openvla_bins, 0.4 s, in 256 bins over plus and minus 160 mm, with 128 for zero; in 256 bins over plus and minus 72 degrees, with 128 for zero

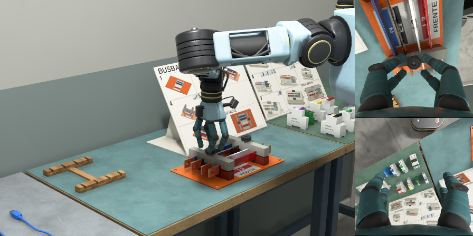R 550 -218 1948, 0 96 30, -94 11 -32, 112, tips 19 -66 131, 19 66 131, -19 66 131, -19 -66 131. L 96 77 1675, 0 96 30, 50 25 -83, 30, tips 19 23 131, 19 -23 131, -19 -24 131, -19 23 131. Base. Camera 1511, 0 -95 -30

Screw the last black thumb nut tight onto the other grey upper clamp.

128 128 128 128 128 128 255 128 128 128 128 128 128 128 128 128 128 128 128 103 92 87 128 128 128 70 128 128 128 128 128 128 128 128 128 128 128 128 128 128 128
